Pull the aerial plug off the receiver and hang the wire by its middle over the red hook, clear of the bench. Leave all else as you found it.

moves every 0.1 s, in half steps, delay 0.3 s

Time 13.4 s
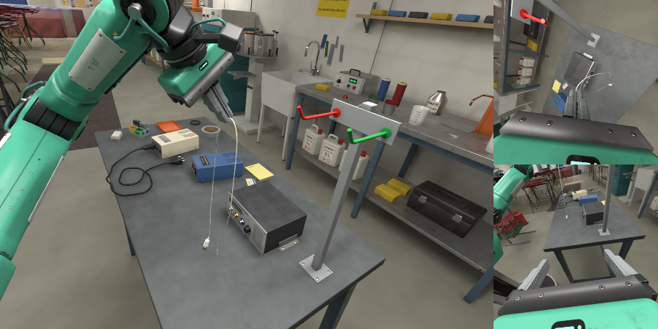C529 R566590271449542575582500557110e558627169 L497538361545582536442557442001e408547376

L539456449511514495500e540466482
L528468461508512496500e530476485
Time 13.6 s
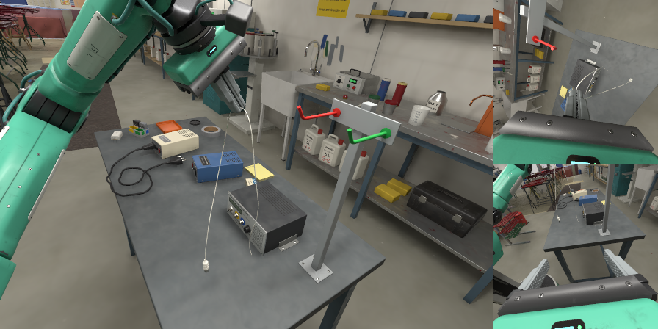C529 R566590271449542575582500557110e558627169 L503532355550579536439561449001e412542374

L515482479
L502492494501502498500
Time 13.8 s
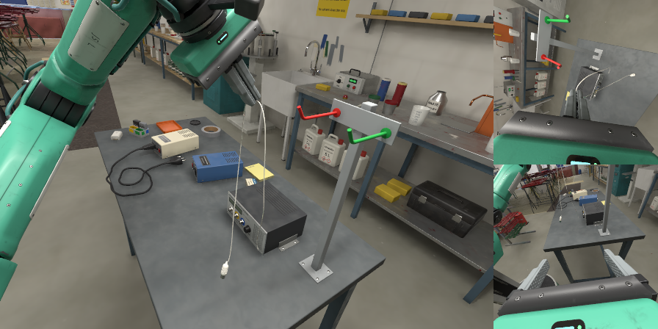C529 R566590271449542575582500557110e558627169 L508527348554576536438565456001e417538371

hold
hold
